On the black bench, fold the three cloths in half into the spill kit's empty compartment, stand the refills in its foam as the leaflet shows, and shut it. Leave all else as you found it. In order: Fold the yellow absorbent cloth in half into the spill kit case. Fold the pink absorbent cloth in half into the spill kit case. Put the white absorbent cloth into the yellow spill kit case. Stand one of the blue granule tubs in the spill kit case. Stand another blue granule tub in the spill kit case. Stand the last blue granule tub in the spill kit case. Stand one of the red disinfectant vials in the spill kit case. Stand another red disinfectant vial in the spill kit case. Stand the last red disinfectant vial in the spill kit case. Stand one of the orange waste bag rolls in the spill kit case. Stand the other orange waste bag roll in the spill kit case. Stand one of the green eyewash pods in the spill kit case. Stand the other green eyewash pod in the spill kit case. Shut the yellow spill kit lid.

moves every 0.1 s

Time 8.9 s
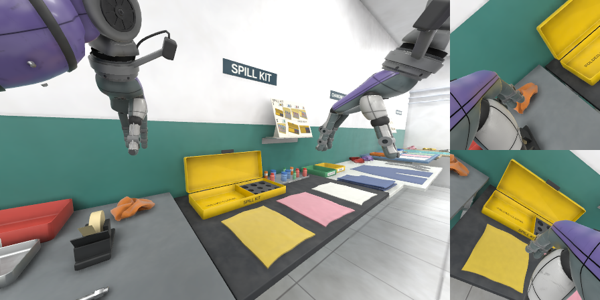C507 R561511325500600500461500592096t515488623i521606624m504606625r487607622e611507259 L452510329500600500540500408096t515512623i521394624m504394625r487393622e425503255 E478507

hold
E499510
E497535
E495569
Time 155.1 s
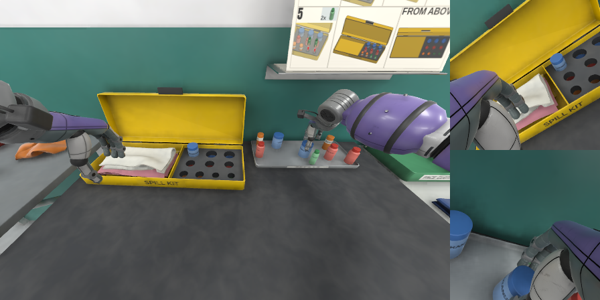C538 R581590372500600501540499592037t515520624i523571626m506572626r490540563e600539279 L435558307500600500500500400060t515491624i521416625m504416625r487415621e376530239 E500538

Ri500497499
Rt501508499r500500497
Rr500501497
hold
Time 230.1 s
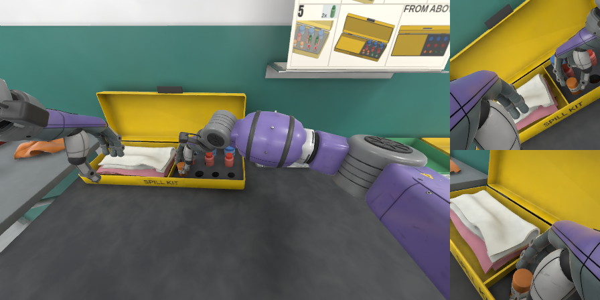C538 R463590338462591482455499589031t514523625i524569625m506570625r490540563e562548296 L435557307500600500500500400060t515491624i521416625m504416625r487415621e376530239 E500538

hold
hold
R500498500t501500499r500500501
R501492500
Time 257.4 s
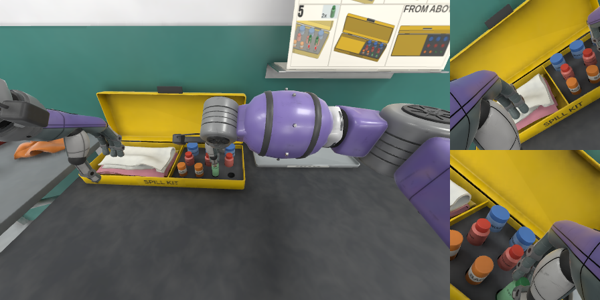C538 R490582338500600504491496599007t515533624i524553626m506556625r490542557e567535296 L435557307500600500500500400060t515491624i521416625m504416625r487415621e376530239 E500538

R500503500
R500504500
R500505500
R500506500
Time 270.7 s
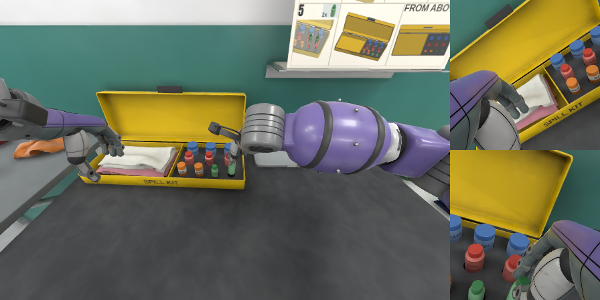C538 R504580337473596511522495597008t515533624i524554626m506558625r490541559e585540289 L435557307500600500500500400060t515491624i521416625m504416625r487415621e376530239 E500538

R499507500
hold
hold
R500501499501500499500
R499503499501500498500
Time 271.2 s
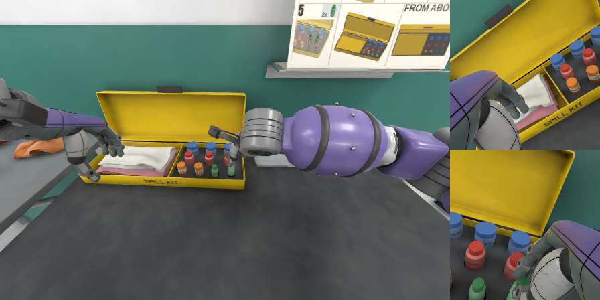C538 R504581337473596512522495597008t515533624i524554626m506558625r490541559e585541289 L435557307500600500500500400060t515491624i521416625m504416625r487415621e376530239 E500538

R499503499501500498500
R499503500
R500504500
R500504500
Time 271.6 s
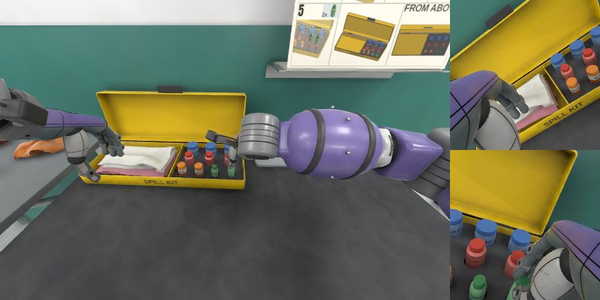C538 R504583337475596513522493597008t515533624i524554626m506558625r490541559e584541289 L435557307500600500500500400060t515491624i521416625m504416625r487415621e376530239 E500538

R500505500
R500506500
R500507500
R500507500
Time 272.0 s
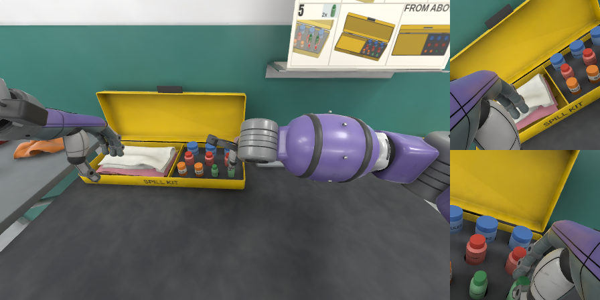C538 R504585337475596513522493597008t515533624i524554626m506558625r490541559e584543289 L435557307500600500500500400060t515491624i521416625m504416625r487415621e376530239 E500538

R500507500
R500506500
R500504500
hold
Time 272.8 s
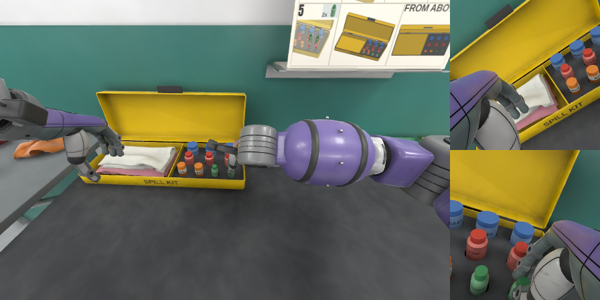C538 R504588337475596513522493597009t515533624i524554626m506558625r490541559e584544289 L435557307500600500500500400060t515491624i521416625m504416625r487415621e376530239 E500538

R500500499t500499500i500502500m500502500
Rt500498500i500502500m500503500
Rt500498500i500503500m500503500
Rt500495500i500507500m500506500r500500501
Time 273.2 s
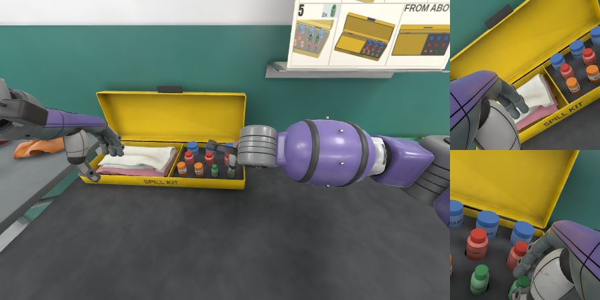C538 R504588336475596513522493597013t515530624i524557626m506561625r490541559e584544289 L435557307500600500500500400060t515491624i521416625m504416625r487415621e376530239 E500538

Rt500497500i500509500r500499504
Rr500499505
Rr500499505
hold
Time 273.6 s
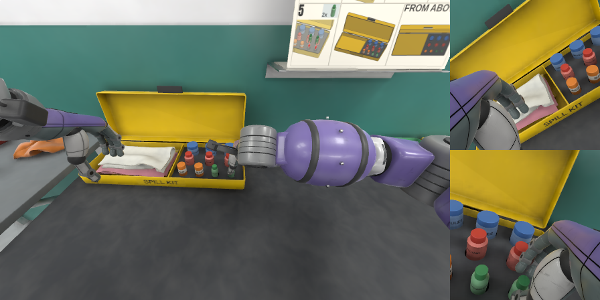C538 R504588336475596513522493597023t515527624i524566626m506565625r490540565e584544289 L435557307500600500500500400060t515491624i521416625m504416625r487415621e376530239 E500538

hold
R500499499r500500501
R500493499e501493500
R500486500e500489501
R500483500
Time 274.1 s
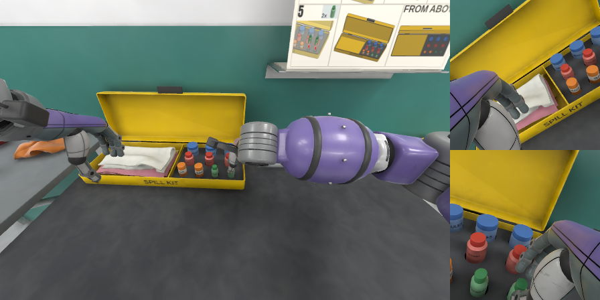C538 R504586336475596513522493597023t515527624i524566626m506565625r490540566e584542289 L435557307500600500500500400060t515491624i521416625m504416625r487415621e376530239 E500538

R502483498t500498500i500503499m500503500
R513482493498498498500t500492500i500508499m500509500
R526482486496496495500t500487500i500513500m500513500
R532482483496495494500
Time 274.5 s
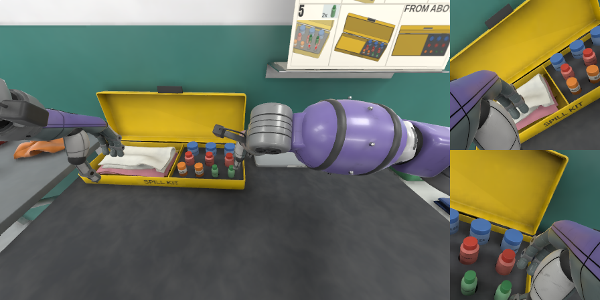C538 R510578333478597510519495598039t515520624i524574625m506574625r490540566e589537286 L435557307500600500500500400060t515491624i521416625m504416625r487415621e376530239 E500538

R532482482496495495500
R531483482495496495500
R531482482495496494500m500501500
R531484480497495494500t500494500i500506500m500506500
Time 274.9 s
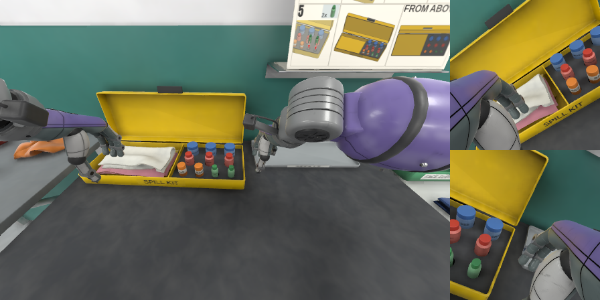C538 R522571326484599504514499599050t515514624i524579625m506579625r490540566e600532278 L435557307500600500500500400060t515491624i521416625m504416625r487415621e376530239 E500538

R530487478499495495500t500490500i500510500m500510500
R529488477499496495500
R529489477499496495500
R529488478499495495500
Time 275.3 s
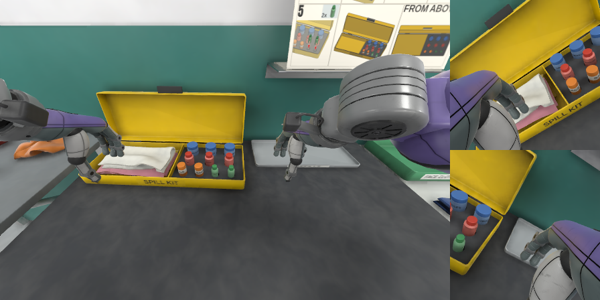C538 R537565315492600501506499600069t515505624i524589625m506589625r490540566e610529267 L435557307500600500500500400060t515491624i521416625m504416625r487415621e376530239 E500538

R529488478499495495500
R528488477499495495500
R526490479499496495500
R516494487
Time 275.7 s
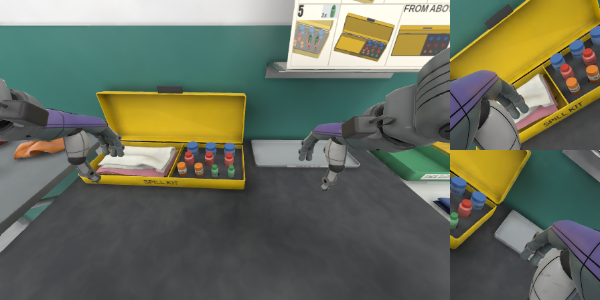C538 R549560306499600500499500600070t515504624i524589625m506589625r490540566e618528254 L435557307500600500500500400060t515491624i521416625m504416625r487415621e376530239 E500538

R506498495
hold
hold
R500499501500499500500
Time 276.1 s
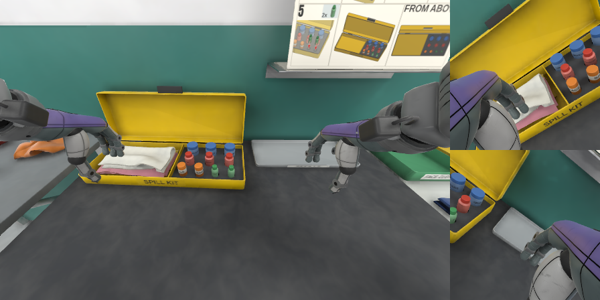C538 R550560305500600500498500600070t515504624i524589625m506589625r490540566e619528252 L435557307500600500500500400060t515491624i521416625m504416625r487415621e376530239 E500538

Lt500503501i499497501m500505498r500501500
R500500500 Lt500509501i498490501m500519489r500516496
Lt500516500i496484499m501536470r501538478
Lt500517498i495484497m502532457r502539459
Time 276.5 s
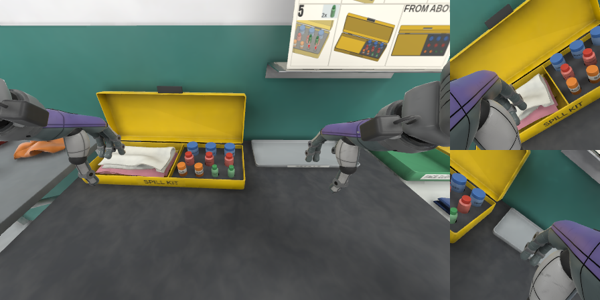C538 R550559305500600500497500600070t515504624i524589625m506589625r490540566e619528252 L435557307500600500500500400063t515500625i519405626m504439611r486436614e376530239 E500538

Lt500512498m502517464r504524457
Lr502508472
Lm500501494
Li500499500r500500494
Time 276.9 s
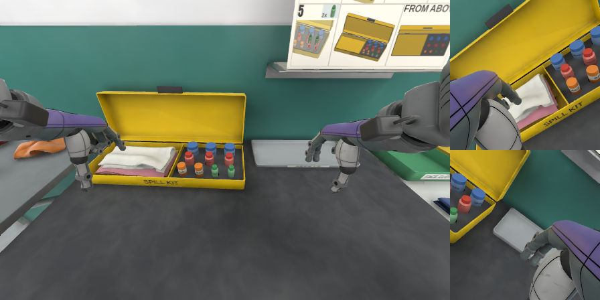C538 R550560305500600500498500600070t515504624i524589625m506589625r490540566e619528252 L435557307500600500500500400072t515512623i515395623m506456575r490461570e376530239 E500538

hold
L501499502501499500500
L503494509503494499500
L504490516505488497500
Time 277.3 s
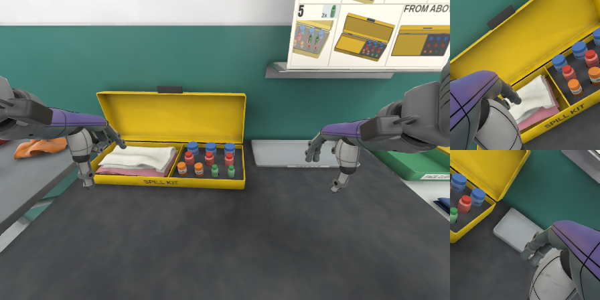C538 R550559305500600500498500600070t515504624i524589625m506589625r490540566e619528252 L436556308501600502504502400072t515512623i515394623m506457575r490460567e377530241 E500538

L505488519507486497500
L506488519507486497500
L506488519507486497500
L505488519507486497500
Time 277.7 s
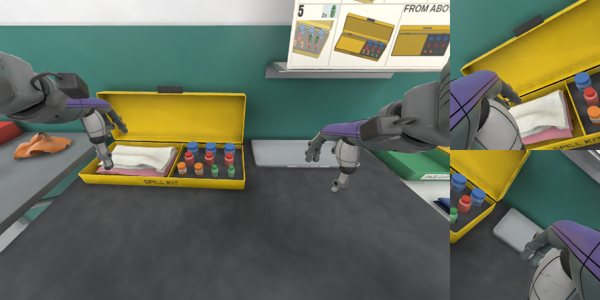C538 R550560305500600500498500600070t515504624i524589625m506589625r490540566e619528252 L438551317504599513525511404072t515512623i515394623m506457575r490460567e380528250 E500538

L506488519507486497500
L506488519507486497500e513491521
L506488520507486497500
L506487520507485497500
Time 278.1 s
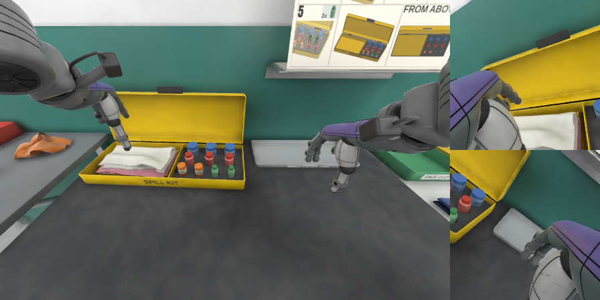C538 R550560305500600500498500600070t515504624i524589625m506589625r490540566e619528252 L440546326505597523545519413072t515512623i515394623m506457575r490460567e385526259 E500538

L506488519507485497500
L506488519508486498500
L506488519507486498500
L506489520507486497500e518489518
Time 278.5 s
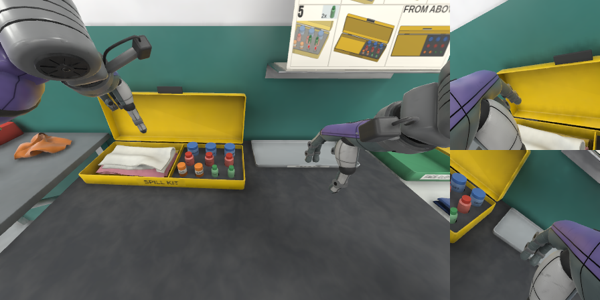C538 R550560305500600500498500600070t515504624i524589625m506589625r490540566e619528252 L443540334502594534563525427072t515512623i515394623m506457575r490460567e392523268 E500538

Re500497499 L505493524507487494500e516489514
L503496527507487492500e514494513
L502498527507488492500
L503500528507488492500e515497513
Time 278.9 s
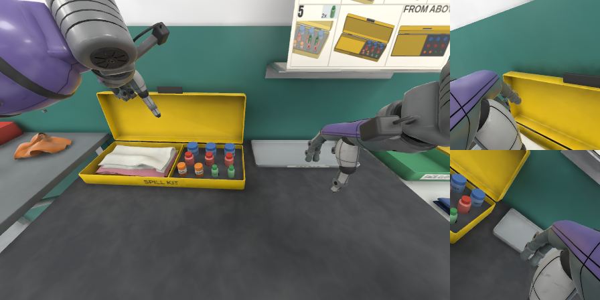C538 R550560305500600500498500600070t515504624i524589625m506589625r490540566e619527251 L444538346504590544579524443072t515512623i515394623m506457575r490460567e399520274 E500538

L503500528507487492500e516493512
L503498527508487491500
L503498528508487491500
L502499528507488492500
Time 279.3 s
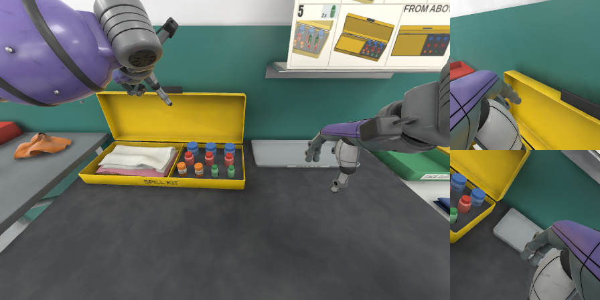C538 R550560305500600500498500600070t515504624i524589625m506589625r490540566e619527251 L445537358506584554591518462072t515512623i515394623m506457575r490460567e406519280 E500538

L503499528507488492500e520499513
L503499527507487491500e520495511
L503498527508487491500e522494511
L503498528508487492500e523499511
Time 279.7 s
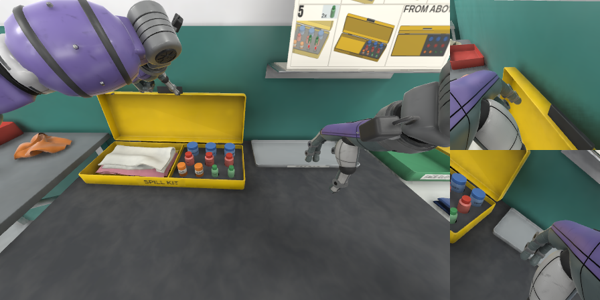C538 R550560305500600500498500600070t515504624i524589625m506589625r490540566e619527251 L446537371505577563598509481072t515512623i515394623m506457575r490460567e415518286 E500538

L504499528507488492500
L504499525506489492500
L502500515504493495500
hold
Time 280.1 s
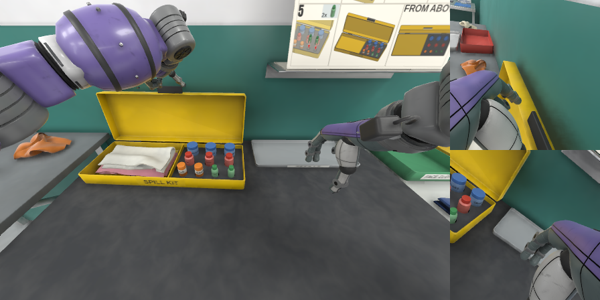C538 R550560305500600500498500600070t515504624i524589625m506589625r490540566e619527251 L447536380503572570600500496072t515512623i515394623m506457575r490460567e425518290 E500538

hold
hold
hold
hold
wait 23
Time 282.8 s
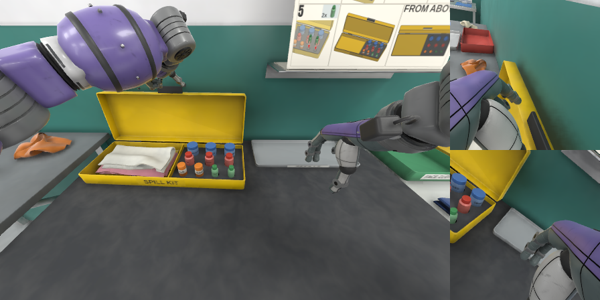C538 R550560305500600500498500600070t515504624i524589625m506589625r490540566e619527251 L447536381503571570600500497072t515512623i515394623m506457575r490460567e425518290 E500538

L500503504
L500507509
L501510511
L501510510
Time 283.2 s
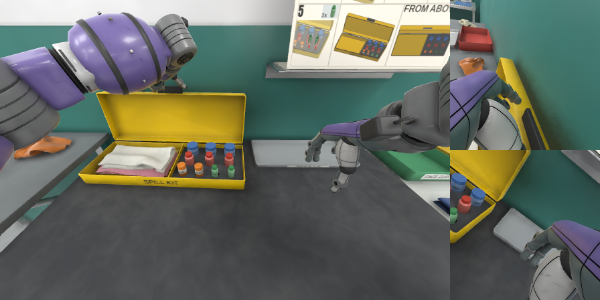C538 R550560305500600500498500600070t515504624i524589625m506589625r490540566e619527251 L448539384503571570600500497072t515512623i515394623m506457575r490460567e427520291 E500538

L501509509
L500509509
L500506506
hold
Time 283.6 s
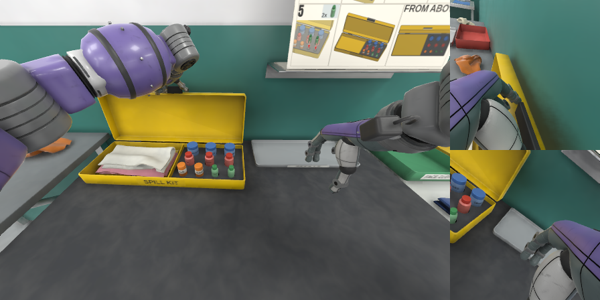C538 R550560305500600500498500600070t515504624i524589625m506589625r490540566e619527251 L448542387503571570600500497072t515512623i515394623m506457575r490460567e429521292 E500538

L499499500501500500500
hold
L500500500
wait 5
Lt500495501i500511502
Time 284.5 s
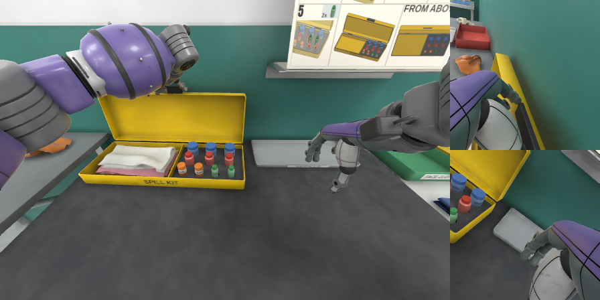C538 R550560305500600500498500600070t515504624i524589625m506589625r490540566e619527251 L448542387503571571600500497072t515512623i515394623m506457575r490460567e429521292 E500538

hold
Lt500495501i500509501
Lt500493500i500501500
Lt500498501i500502501
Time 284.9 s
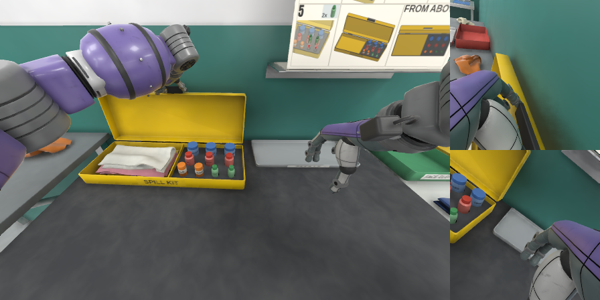C538 R550560305500600500498500600070t515504624i524589625m506589625r490540566e619527251 L447542387503571571600500497061t515506624i515403625m506457575r490460567e429521292 E500538

Lt500493502i500508502m500500499r500499498
Lt500488502i500516502m500500497r500500497
Lt501484502i501518501r500500497
Lm500500497r500500497
Lm500500497r500500497
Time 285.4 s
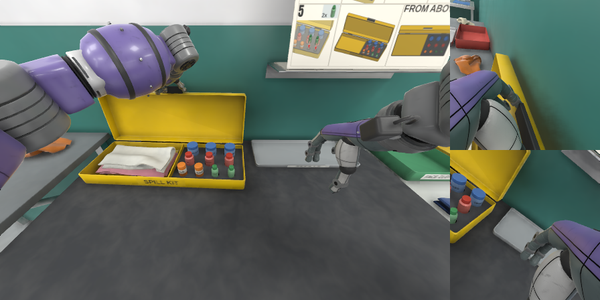C538 R550560305500600500498500600070t515504624i524589625m506589625r490540566e619527251 L447542387503571571600500497059t515505625i515405625m506456572r490460563e429521292 E500538

Lt500485502m500500497r500500497
Lm500500497r500500497
hold
Lm501500497r500499497
hold
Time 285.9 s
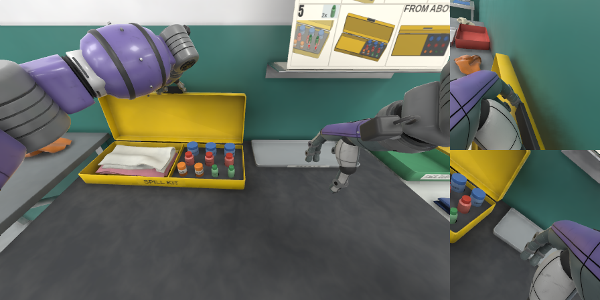C538 R550560305500600500498500600070t515504624i524589625m506589625r490540566e619527251 L447542387503571571600500497059t515505625i515405625m506456568r490460559e429521292 E500538

L500500498m500500497
L500499495r500499499
L500498491499500500500
L500498488m500499498r500499499
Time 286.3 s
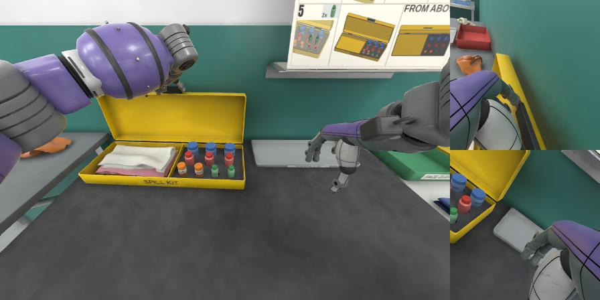C538 R550560305500600500498500600070t515504624i524589625m506589625r490540566e619527251 L447541385503571570600500497059t515505625i516405625m506456564r490458557e427521292 E500538

L500498487499500500500
L500498485
L500498484499500500500
L500499483498500500500
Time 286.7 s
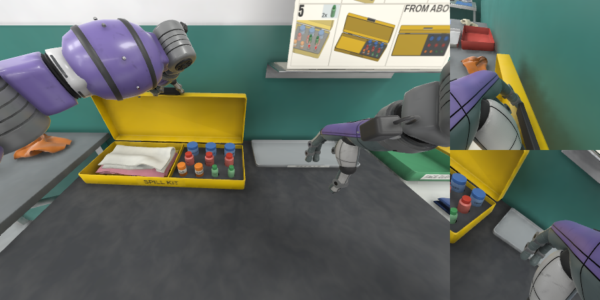C538 R550560305500600500498500600070t515504624i524589625m506589625r490540566e619527251 L447541379502572570600500497060t515505625i516404625m506455562r490458556e423521290 E500538

L499499482
L499500481498500500500e489493494
L499501480e489490493
L500502479498500500500e488492492
